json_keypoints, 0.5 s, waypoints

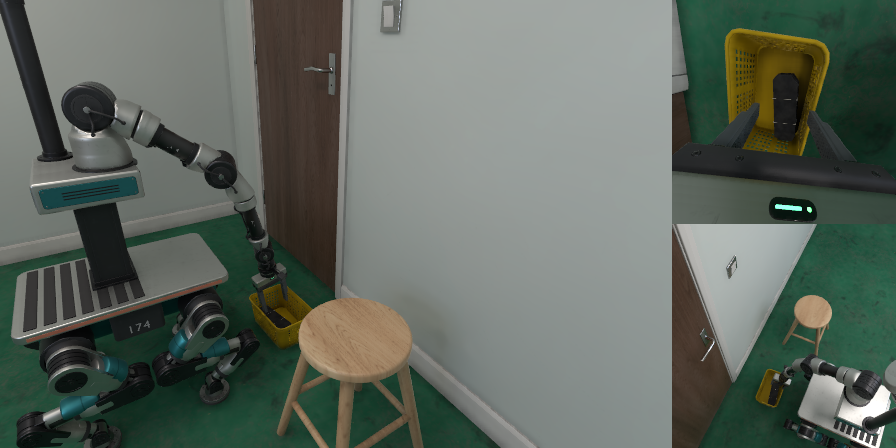R 488 -32 160, 17 9 -98, -98 -6 -17, 85. Camera -41 -1198 1120, 52 74 -43, 82 -57 2
{"arm": {"points": [467.8, -42.7, 278.1, 539.6, -29.0, 169.4, 436.4, -34.8, 151.2]}}

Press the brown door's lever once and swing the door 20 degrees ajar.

{"arm": {"points": [466.2, -42.7, 302.4, 540.1, -29.1, 195.1, 437.3, -35.0, 174.9]}}
